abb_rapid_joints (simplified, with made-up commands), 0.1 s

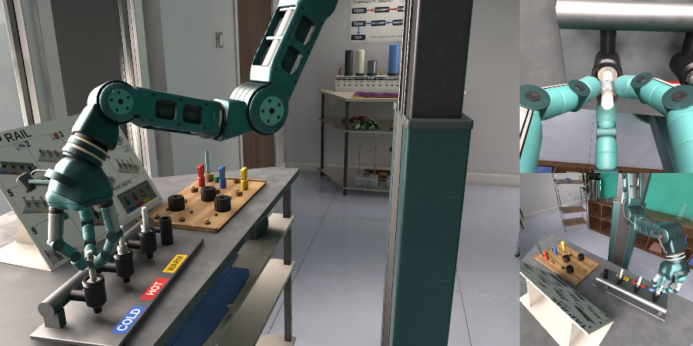R joints -43 23 82 12 -66 163, 427 356 117, 0 1 -100, -51 -86 -1, 13, tips 0 -14 152, 14 8 152, -12 7 152. Torso joints 741. Base. Camera 43 930 439, 18 -94 -29, -98 -18 -3
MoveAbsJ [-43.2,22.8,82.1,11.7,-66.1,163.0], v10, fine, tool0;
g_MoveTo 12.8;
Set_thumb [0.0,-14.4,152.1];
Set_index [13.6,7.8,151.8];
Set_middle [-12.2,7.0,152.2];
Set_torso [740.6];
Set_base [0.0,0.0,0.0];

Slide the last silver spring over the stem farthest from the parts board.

MoveAbsJ [-43.2,22.5,79.4,12.0,-62.9,162.3], v150, fine, tool0;
g_MoveTo 0.0;
Set_thumb [0.0,-6.0,147.9];
Set_index [4.7,1.9,146.6];
Set_middle [-1.2,-1.0,145.5];
